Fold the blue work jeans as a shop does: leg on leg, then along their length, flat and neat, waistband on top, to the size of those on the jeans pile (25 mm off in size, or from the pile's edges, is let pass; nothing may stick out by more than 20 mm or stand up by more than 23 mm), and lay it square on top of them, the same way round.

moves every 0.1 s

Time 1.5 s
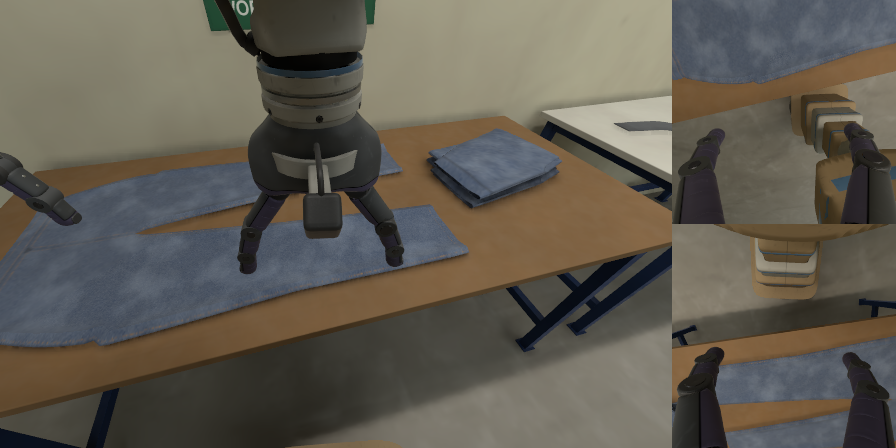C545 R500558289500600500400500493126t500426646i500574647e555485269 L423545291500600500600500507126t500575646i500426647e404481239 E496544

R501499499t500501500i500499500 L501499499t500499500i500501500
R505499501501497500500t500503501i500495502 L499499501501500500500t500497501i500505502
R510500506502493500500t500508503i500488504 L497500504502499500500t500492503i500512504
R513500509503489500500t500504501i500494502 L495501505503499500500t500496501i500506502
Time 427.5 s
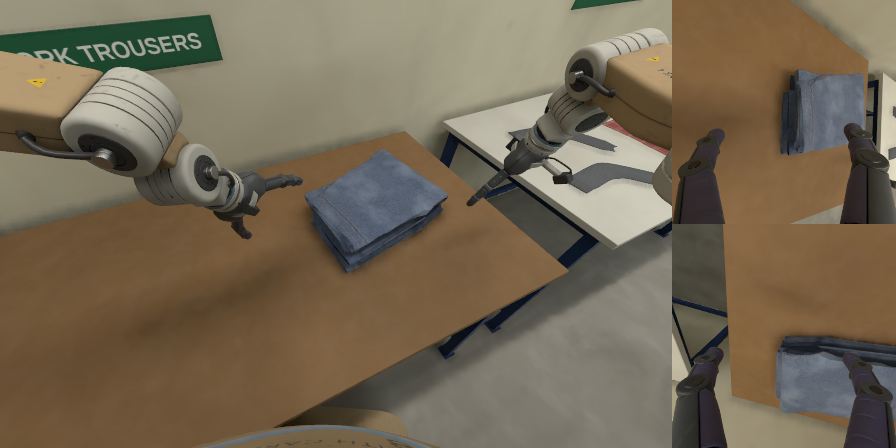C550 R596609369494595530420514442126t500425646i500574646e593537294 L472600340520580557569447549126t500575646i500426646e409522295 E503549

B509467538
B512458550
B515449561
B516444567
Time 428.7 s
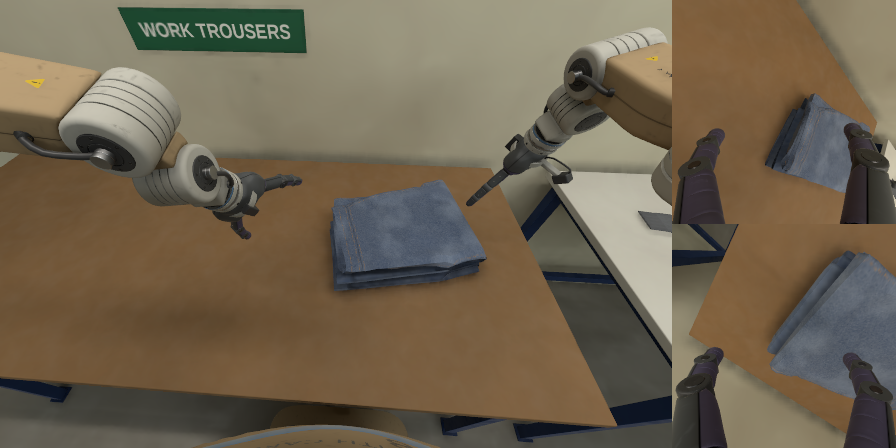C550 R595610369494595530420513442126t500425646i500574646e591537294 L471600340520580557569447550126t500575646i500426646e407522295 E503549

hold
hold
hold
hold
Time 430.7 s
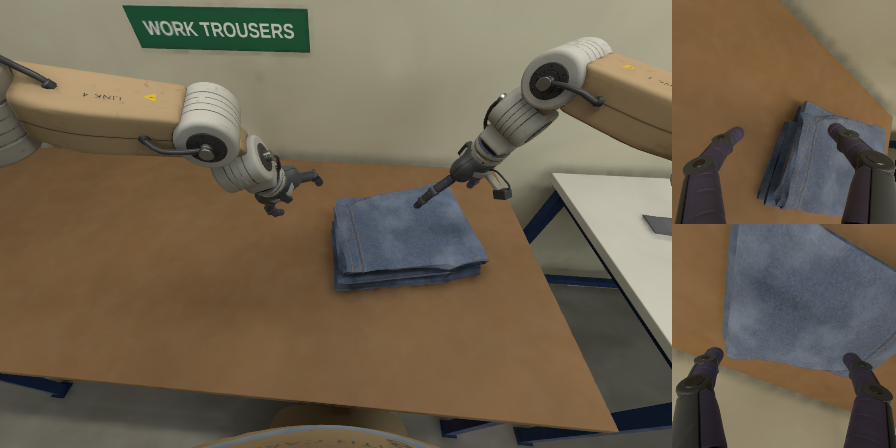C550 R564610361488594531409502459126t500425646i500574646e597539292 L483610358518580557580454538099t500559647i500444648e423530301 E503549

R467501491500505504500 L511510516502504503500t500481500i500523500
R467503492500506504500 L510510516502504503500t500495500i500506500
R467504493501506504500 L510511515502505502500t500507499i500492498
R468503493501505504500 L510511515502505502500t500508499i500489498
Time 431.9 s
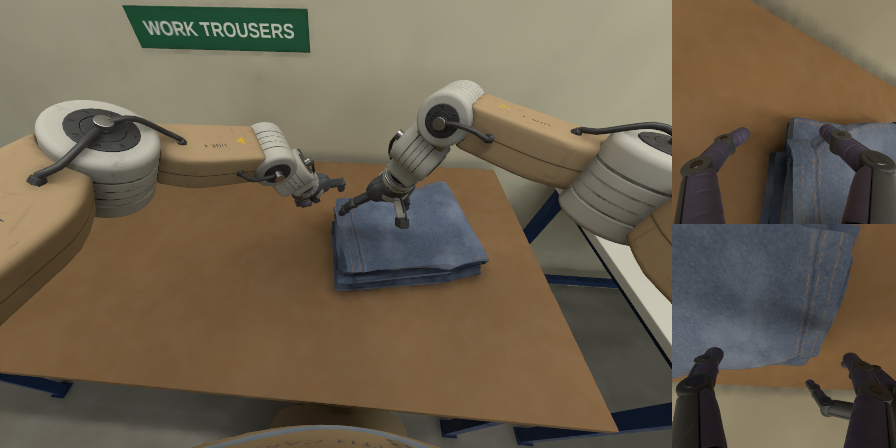C550 R525617356483592536402489482126t500425646i500574646e576548296 L496627377521578559590461519076t500547646i500454647e445547302 E503549

R472513498501504502500 L507515508502505501500t500501500i500504500
R476514498501504502500 L506513507502504501500t500504500i500493500
R485508498 L504507503i500487501
hold
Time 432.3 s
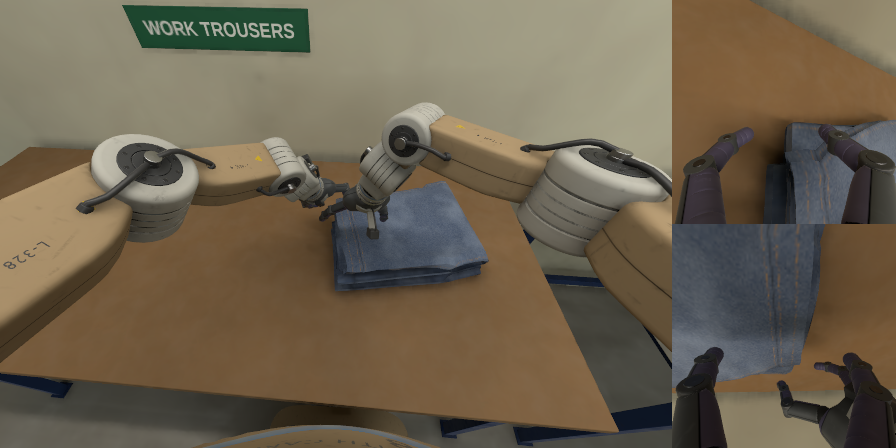C550 R514624355483591538402487488126t500425646i500574646e567551295 L499633382524577559592462512073t500547646i500457647e452554300 E503549

R500499498 L500498498t500499500i500498500
R496504498 L500502499500501500500t500499500
R492509498501501500500 L501508501501502501500
R493510498 L501509500
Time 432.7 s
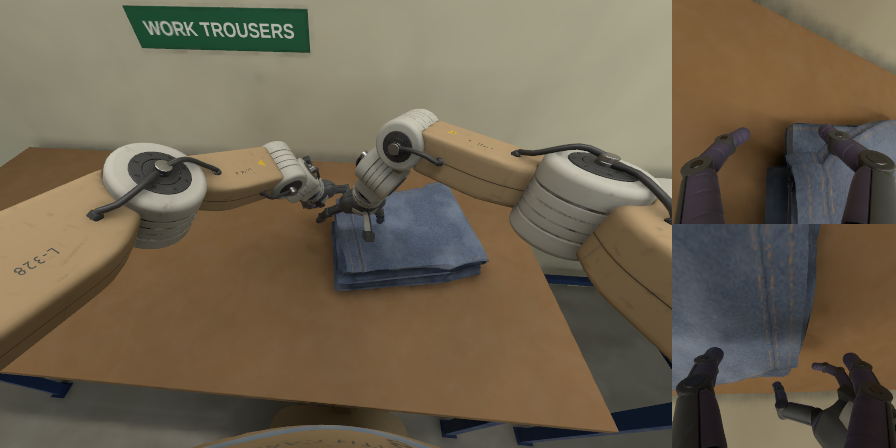C550 R512626355483591539402487489126t500425646i500574646e564553295 L500636383525577559592463510075t500546646i500455647e454557299 E503549

R497508498500501501500 L500506498
R500507498 L500505497
R501506498 L499505497
R501506498 L499505496
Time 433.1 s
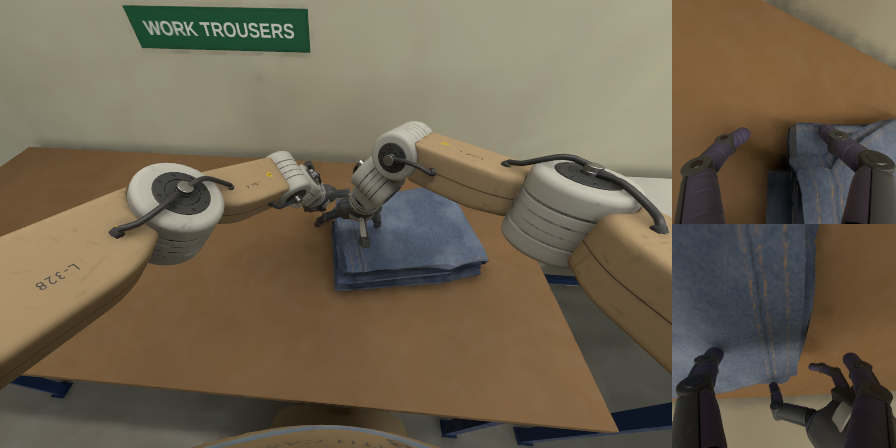C550 R511630355483590539402486489126t500425646i500574646e563555294 L500639383524577559592463510075t500546646i500455647e457561297 E503549

R501505498 L499504497
R500504498 L498503497
R500503498 L499502496
R500502498 L498502496
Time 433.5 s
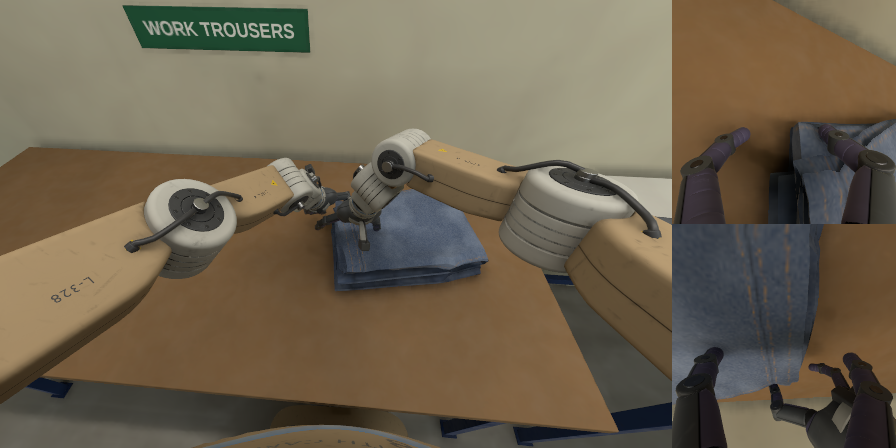C550 R511632355483590539402486489126t500425646i500574646e563557294 L500642383525577559592463510075t500546646i500455647e461565294 E503549

R501502498 L499500496
R501502498 L499500496
R501501498t500501501
R500501498 L498499496
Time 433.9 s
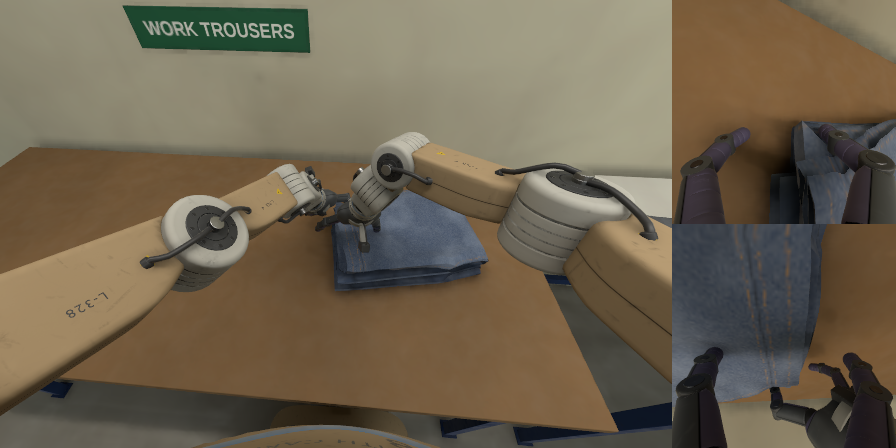C550 R511633355483590539402486489126t500425646i500574646e563557294 L500643383525577559592463510075t500546646i500455647e463568292 E503549

R500501498500500500500 Le497500501
hold
hold
Rt500502500 L499498496
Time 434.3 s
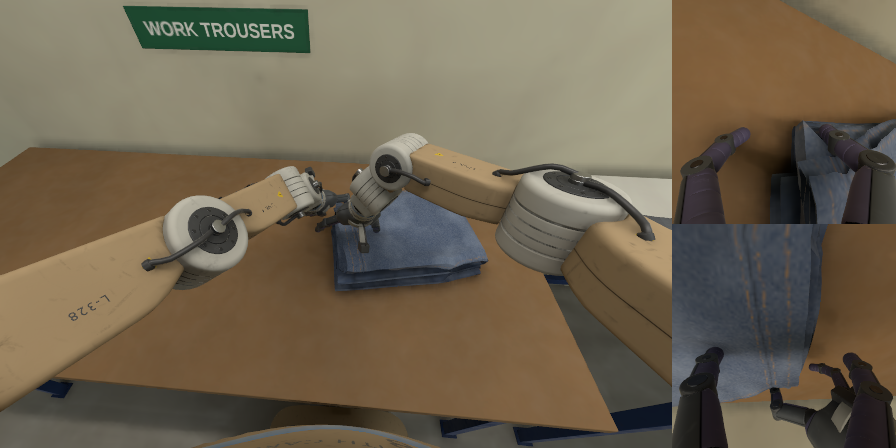C550 R511634355484591539401487489126t500425646i500574646e562557294 L500643383525577559592463510075t500547646i500455647e463568292 E503549

hold
Lt500499500
hold
hold
Lt500499500
hold
hold
hold
hold
Lt500499501
hold
hold
Rt500502501 Lt500498500
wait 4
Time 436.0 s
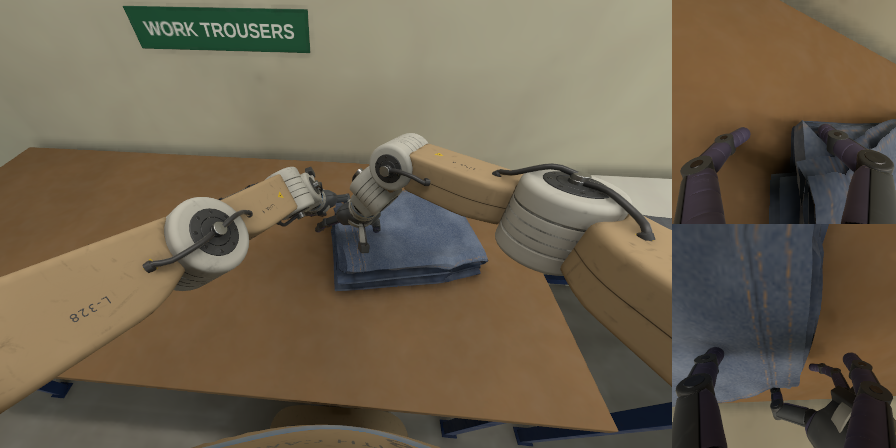C550 R511634355484591539401487489126t500426646i500574646e562557294 L500643383525577559592462510074t500546646i500455647e463568292 E503549

Le497497503
hold
Lt500499499
L498499496
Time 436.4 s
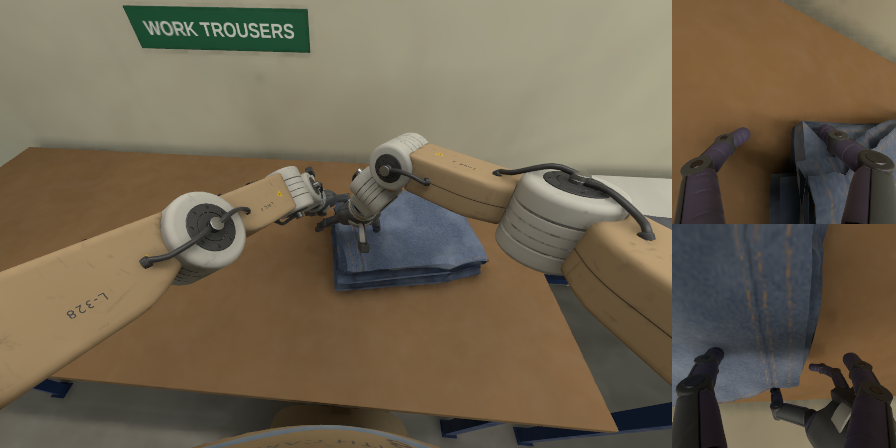C550 R511634355484591539401487489126t500426646i500574646e562557294 L500643383525577559592463510075t500546646i500455647e462567293 E503549

R499499498
R498500498 L499499495
R496500498
R495499497
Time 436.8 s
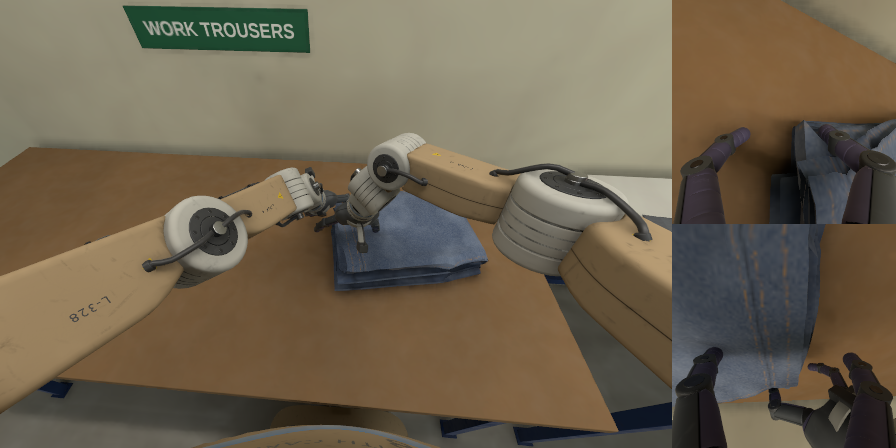C550 R510634355484591539401487489126t500424645i500574646e561557293 L500643383525577559592462510075t500546645i500455647e462568293 E503549

R495499497
R495499498 Lt500498501
R496500498t500504502
R496499498
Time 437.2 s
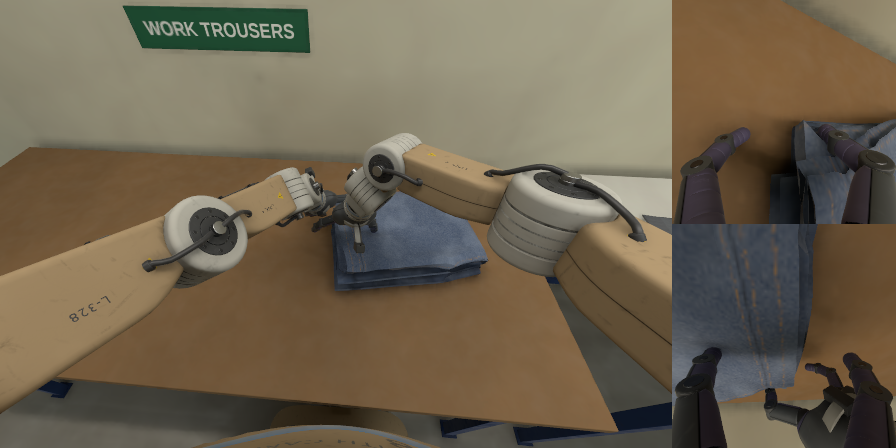C550 R509634355484591539401487489126t500423645i500574646e559557293 L500643383525577559592462510075t500546646i500455647e462568293 E503549

R496499497
Rt500506503
hold
Rt500506502
Lt500499500
hold
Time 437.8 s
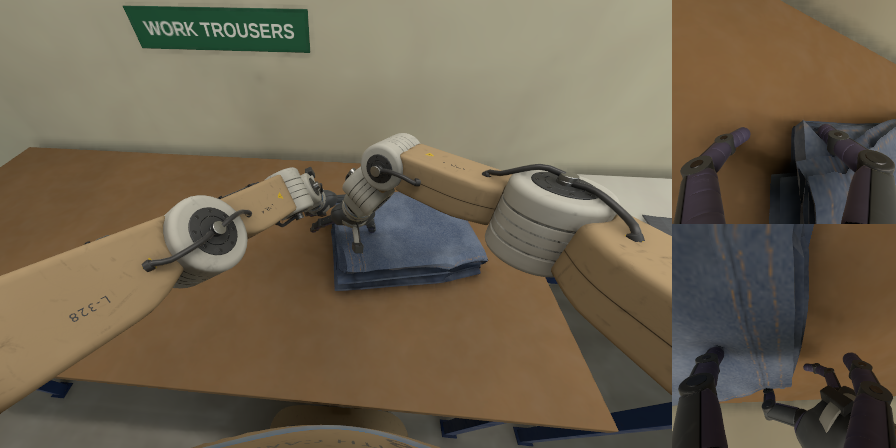C550 R508634355484591539401487489126t500426646i500574646e559557293 L500643383525577559592462510075t500546646i500455647e462567293 E503549

hold
hold
hold
hold
hold
hold
hold
Rt500504501
hold
hold
Lt500498500
hold
hold
hold
hold
hold
Rt500503501
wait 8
Rt500504502
hold
R499500498
R499501498t500505502 L498499495
R499502498
R500502498
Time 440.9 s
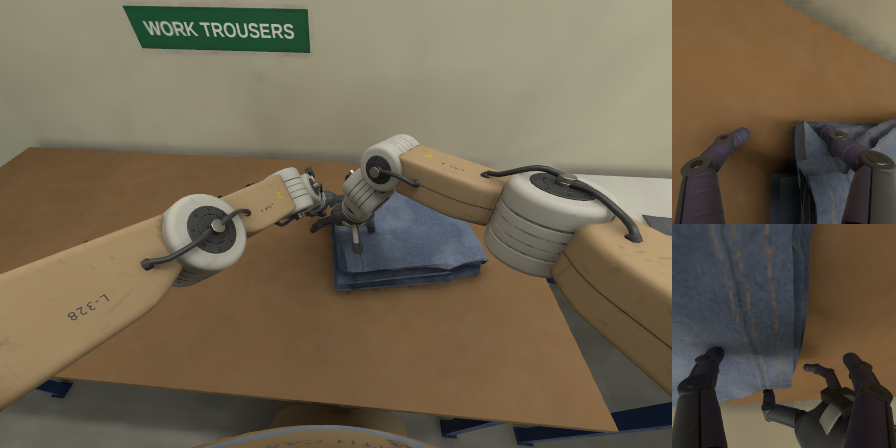C550 R508634355484591539401488489126t500425646i500574646e558557293 L500643383525576559592462510075t500546646i500455647e462567293 E503549

R499502498
R498502498
R497501498t500504502
R496501498
